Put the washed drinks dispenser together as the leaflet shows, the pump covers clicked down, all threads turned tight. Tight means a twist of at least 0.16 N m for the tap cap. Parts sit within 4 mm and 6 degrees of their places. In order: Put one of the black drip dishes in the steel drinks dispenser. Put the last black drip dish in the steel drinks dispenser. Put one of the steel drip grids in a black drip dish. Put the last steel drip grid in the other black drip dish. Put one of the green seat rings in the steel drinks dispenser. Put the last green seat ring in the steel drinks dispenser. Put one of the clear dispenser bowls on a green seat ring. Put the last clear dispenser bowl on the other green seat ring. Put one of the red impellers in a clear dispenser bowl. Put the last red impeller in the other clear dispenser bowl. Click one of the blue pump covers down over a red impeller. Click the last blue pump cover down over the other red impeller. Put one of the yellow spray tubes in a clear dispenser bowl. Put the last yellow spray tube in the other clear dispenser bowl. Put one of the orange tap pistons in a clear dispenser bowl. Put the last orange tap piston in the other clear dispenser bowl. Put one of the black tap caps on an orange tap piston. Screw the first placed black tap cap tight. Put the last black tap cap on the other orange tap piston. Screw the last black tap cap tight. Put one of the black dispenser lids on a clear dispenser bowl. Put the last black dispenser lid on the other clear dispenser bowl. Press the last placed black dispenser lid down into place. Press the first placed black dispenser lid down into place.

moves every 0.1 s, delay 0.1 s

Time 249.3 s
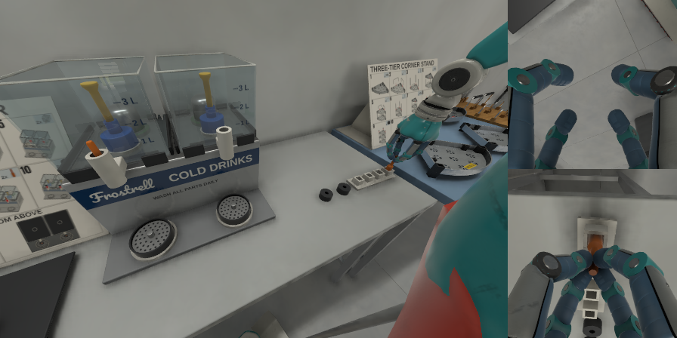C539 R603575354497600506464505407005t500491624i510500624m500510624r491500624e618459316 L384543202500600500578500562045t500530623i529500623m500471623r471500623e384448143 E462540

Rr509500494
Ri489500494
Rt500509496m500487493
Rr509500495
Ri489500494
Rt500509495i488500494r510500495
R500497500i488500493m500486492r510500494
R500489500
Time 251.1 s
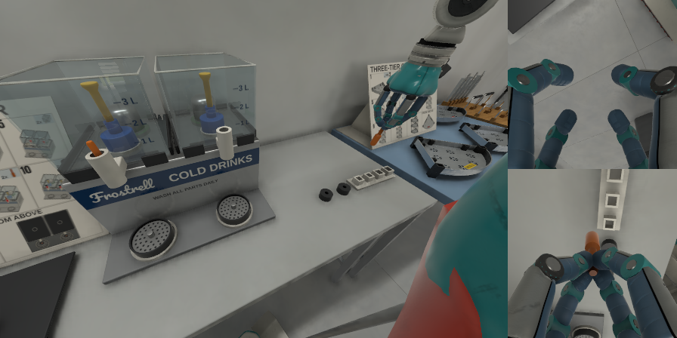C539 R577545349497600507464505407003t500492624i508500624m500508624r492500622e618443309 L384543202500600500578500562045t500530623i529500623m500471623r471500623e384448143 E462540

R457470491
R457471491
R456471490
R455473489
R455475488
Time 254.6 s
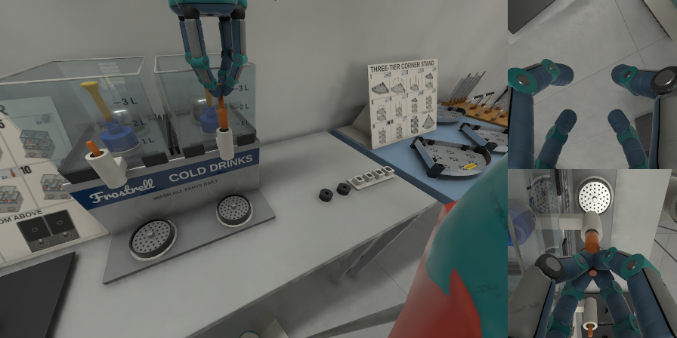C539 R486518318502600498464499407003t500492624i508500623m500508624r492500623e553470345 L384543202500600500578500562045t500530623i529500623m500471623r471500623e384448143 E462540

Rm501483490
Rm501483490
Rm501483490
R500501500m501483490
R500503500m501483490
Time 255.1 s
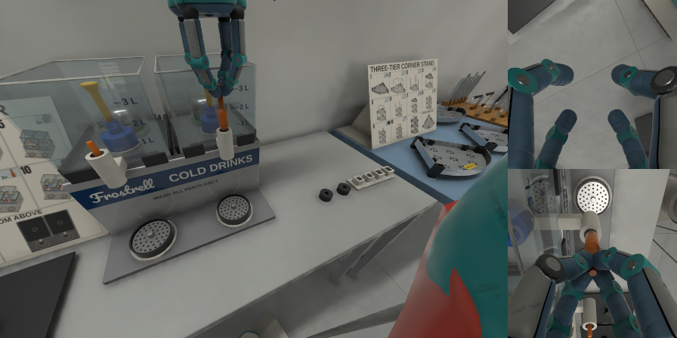C539 R486518318502600498464499407003t500492624i508500623m500508624r492500623e552470345 L384543202500600500578500562045t500530623i529500623m500471623r471500623e384448143 E462540

R500504500m501483490
R500504499m501483490
R501505499m502483490
R501505499m502483490
R501504500m502483490
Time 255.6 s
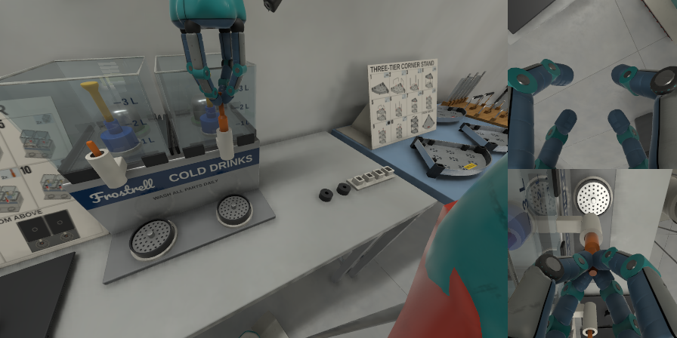C539 R486521318502600498464499407003t500492624i508500623m500508624r492500623e552471345 L384543202500600500578500562045t500530623i529500623m500471623r471500623e384448143 E462540

R500504500m502483490
R500504499m502483490
R500505499m502483490
R501505499m502483490
R501504500m502483490
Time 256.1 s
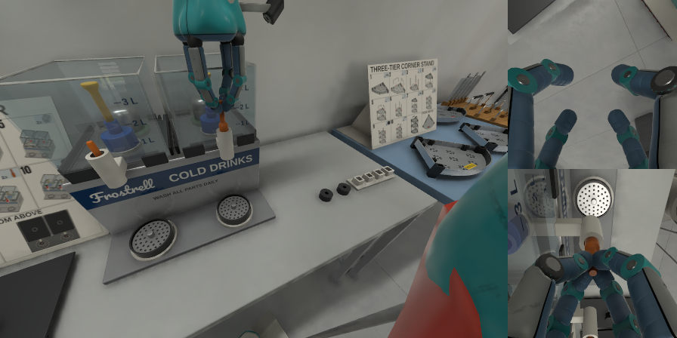C539 R486524318502600498464499407003t500492624i508500623m500508624r492500623e552473345 L384543202500600500578500562045t500530623i529500623m500471623r471500623e384448143 E462540

R501504500m502483490
R500504500m502483490
R500504499m502483490
R500504499m502483490
R501505499m502483490
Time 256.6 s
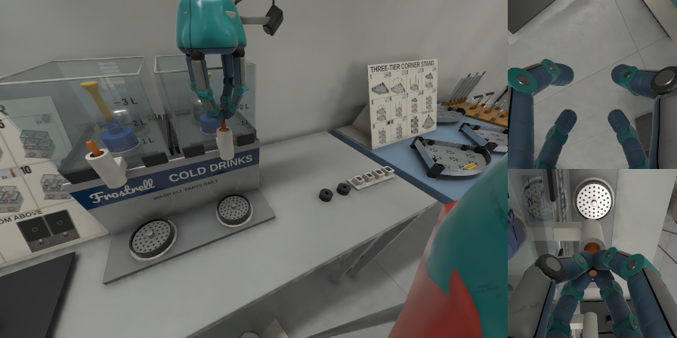C539 R486527318502600498464499407003t500492624i508500623m500508624r492500623e552475344 L384543202500600500578500562045t500530623i529500623m500471623r471500623e384448143 E462540

R501505500m502483490
R501504499m502483490
R500504499m502483490
R500504499m502483490
R501504500m502483490
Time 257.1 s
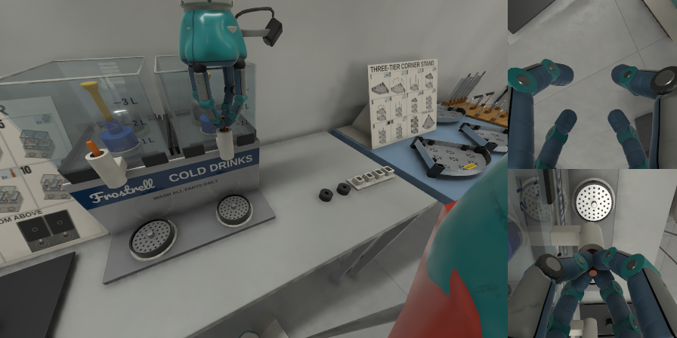C539 R486530318502600498464499407003t500492624i508500623m500508624r492500623e553476344 L384543202500600500578500562045t500530623i529500623m500471623r471500623e384448143 E462540

R501502500m502483490
Rm502483490
Ri486500492m502483490
Rm502483490
R500500499m502483490
R500502499m502483490
R501503499m502483490
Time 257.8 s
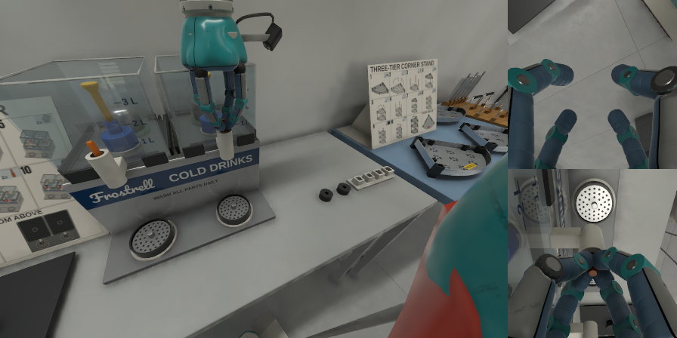C539 R486531318502600498464499407003t500492624i508500623m500508624r492500623e553477344 L384543202500600500578500562045t500530623i529500623m500471623r471500623e384448143 E462540

R500499500m502483490
Rm502483490
R500499500m502483490
R501499499m502483490
Rm502483490
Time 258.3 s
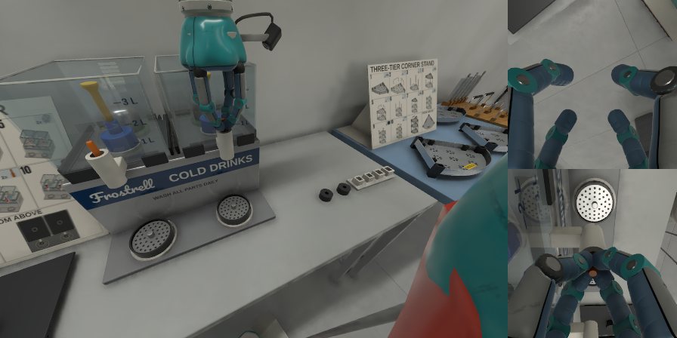C539 R485531318502600498464499407003t500492624i508500623m500508624r492500623e553477344 L384543202500600500578500562045t500530623i529500623m500471623r471500623e384448143 E462540

Rm502483490
Rt501509495i488500493m502485491r510500494
Rt500504498i495500497m501494497r504500498
Rt500499500i501500500m500501500r499500500
Rt500498500i502500500m500502500r498500500
Rt500497500i503500500m500503500r497500500
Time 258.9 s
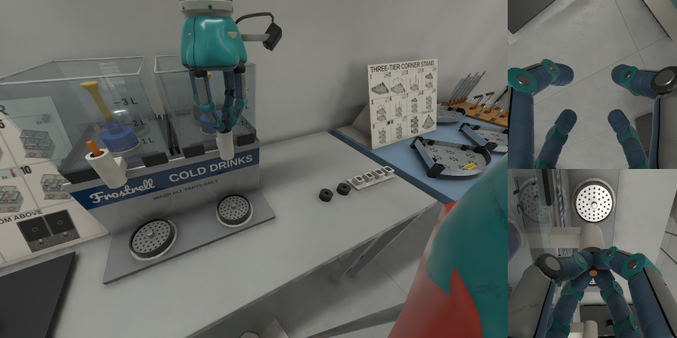C539 R486531318502600498464499407005t500491624i510500624m500510625r491500623e553477344 L384543202500600500578500562045t500530623i529500623m500471623r471500623e384448143 E462540

Rt500496500i504500500m500504500r496500500
Rt500493499i507500499m500508499r493500500
Ri505500499m500506499r495500500
Ri503500500m500504499
Rt500499500
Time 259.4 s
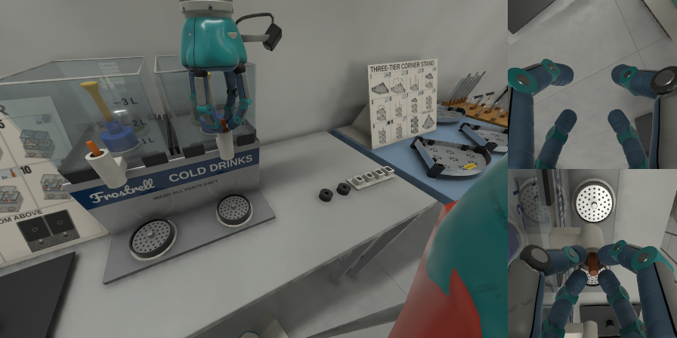C539 R486531318502600498464499407021t500483623i517500623m500517623r484500623e553477344 L384543202500600500578500562045t500530623i529500623m500471623r471500623e384448143 E462540

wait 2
R501491499m500499500
R502483499
R508482499
R517487499t500496500i504500500m500504500r495500500
R530492499501499500500t500487500i513500500m500513500r487500500
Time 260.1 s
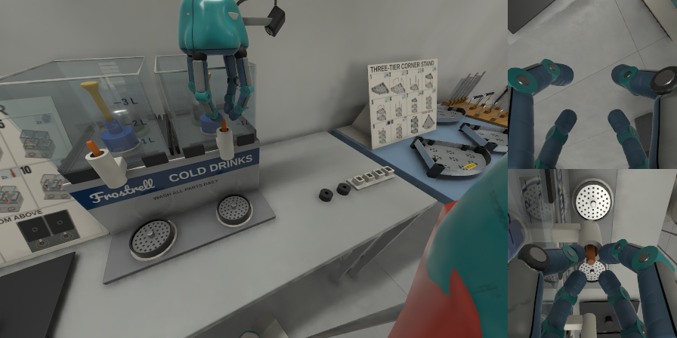C539 R488525318502600498464499407020t500483623i517500623m500517623r484500623e556474345 L384543202500600500578500562045t500530623i529500623m500471623r471500623e384448143 E462540

R540498500t500487500i514500500m500514500r486500501
R543508504501500501500i510500500m500510500
R542519509502500501500r495500500
R539527513
R535531515502499500500
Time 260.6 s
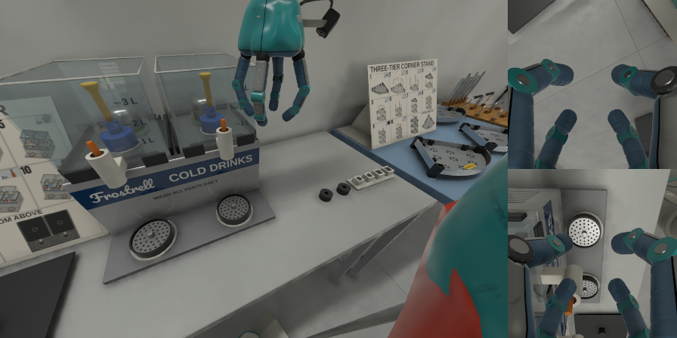C539 R506529320501600501464501407047t500470623i530500623m500530623r470500623e574473343 L384543202500600500578500562045t500530623i529500623m500471623r471500623e384448143 E462540

R533534514502499501500
R533535512502499501500
R533536510502500501500
R531537509502500501500
R531538507502500501500
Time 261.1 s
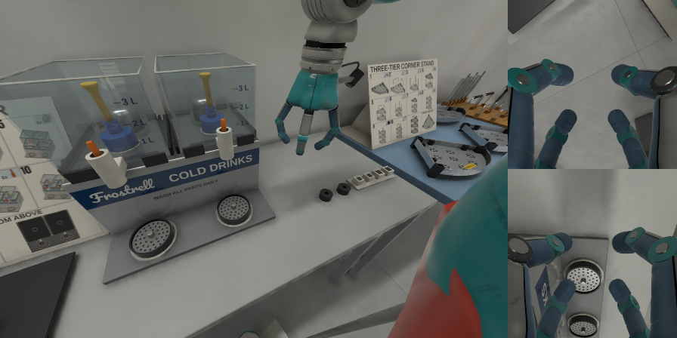C539 R526550327499600504465504406048t500469623i530500623m500530623r469500623e597476335 L384543202500600500578500562045t500530623i529500623m500471623r471500623e384448143 E462540

R531538505502499501500
R531538504502499501500
R531538504502500501500
R528536503
R524533503501500500500
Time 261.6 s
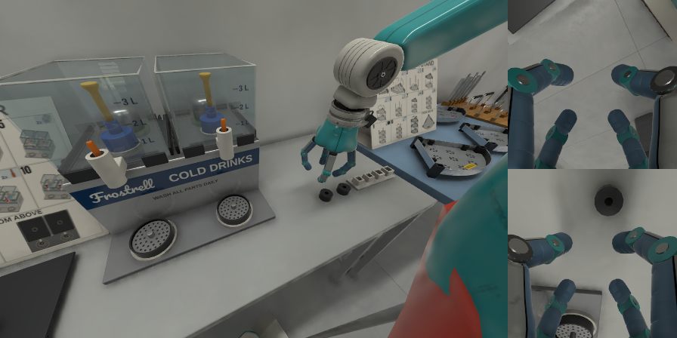C539 R541569330498600507466506406048t500469623i530500623m500530623r469500623e605479330 L384543202500600500578500562045t500530623i529500623m500471623r471500623e384448143 E462540

R516526502
R508518501
R503509500
hold
hold
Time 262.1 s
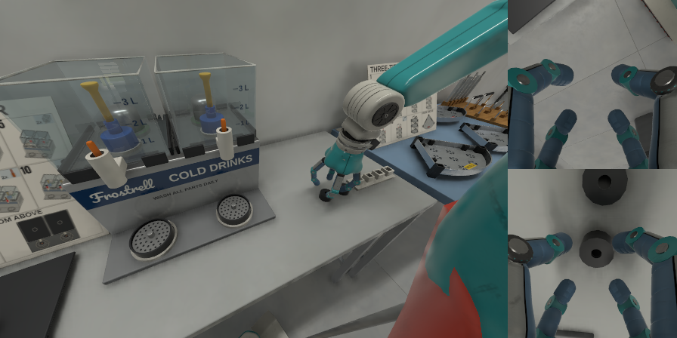C539 R549582331498600508466507406048t500469623i530500623m500530623r469500623e607483328 L384543202500600500578500562045t500530623i529500623m500471623r471500623e384448143 E462540

hold
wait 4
R499506499
R498514498501500500500
R499517498
R500516499
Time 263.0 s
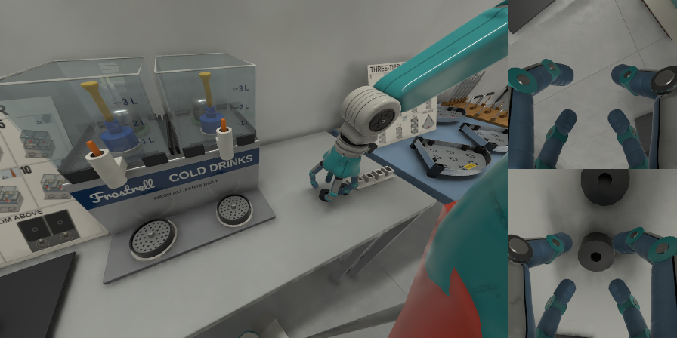C539 R548585331498600508466507406048t500469623i530500623m500530623r469500623e606486328 L384543202500600500578500562045t500530623i529500623m500471623r471500623e384448143 E462540

R501509499
hold
hold
R500499500t500504500i495500500m500496500r504500500
Rt500512500i488500500m500488500r512500500
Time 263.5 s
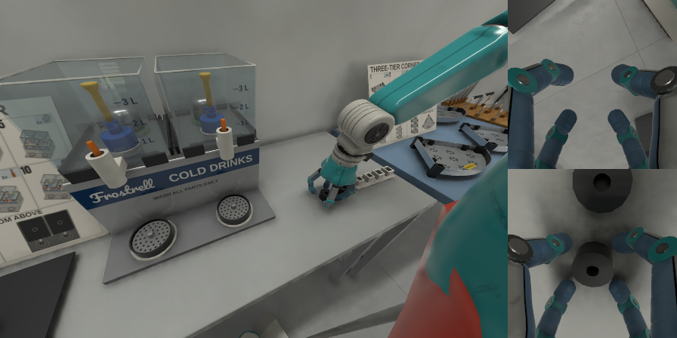C539 R548589331498600509466508406047t500470623i530500623m500530623r470500623e605490328 L384543202500600500578500562045t500530623i529500623m500471623r471500623e384448143 E462540

Rt500503499i495500499m500495499r505500499
Rt500502500i497500500m500497500r502500500
Rt500503500i498500500m500497500r503500500
Rt500505499i494500498m500494498r506500498
Rt500502500i497500500m500497500r502500500
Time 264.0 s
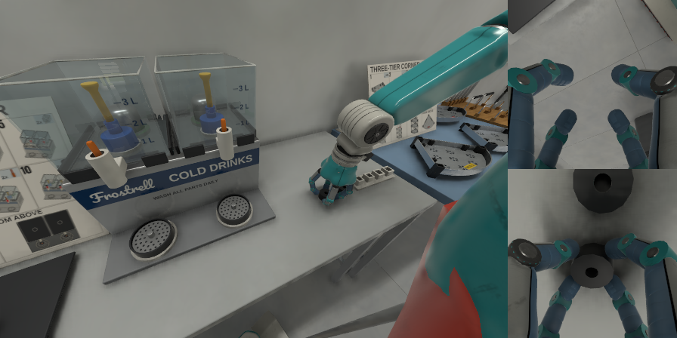C539 R548590331498600509466508406032t500477623i523500623m500523623r477500623e605490328 L384543202500600500578500562045t500530623i529500623m500471623r471500623e384448143 E462540

Rt500502499i497500499m500497499r502500499
Rt500505498i492500497m500492497r507500498
Rt500509496i487500494m500487494r512500495
Ri486500494m500486494r512500495
Rm500487495
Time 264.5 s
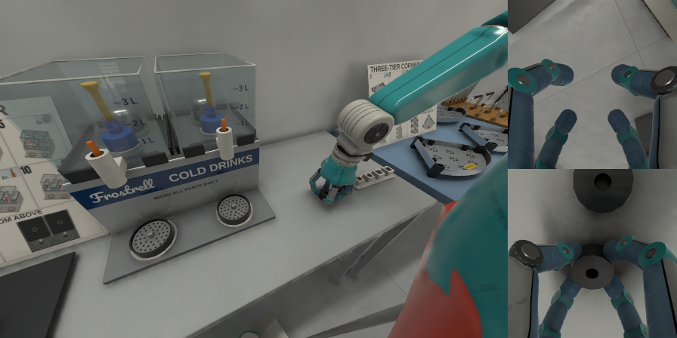C539 R548589331498600509466508406028t500479622i521500623m500521622r479500622e605490328 L384543202500600500578500562045t500530623i529500623m500471623r471500623e384448143 E462540

Ri487500495
hold
hold
R500489500
R500477500
